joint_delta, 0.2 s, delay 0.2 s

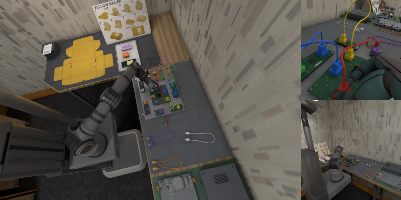R joints -34 70 33 58 101 -89 -2, 515 307 38, 58 1 -81, 4 -100 2, 6, tips 16 27 104, 14 53 105, 5 38 53. Torso joints 531. Base. Camera 461 -168 903, -2 41 -91, 97 -22 -12

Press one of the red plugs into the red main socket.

R499501499497501500498494t500508497i501491496m500500500 B500500500
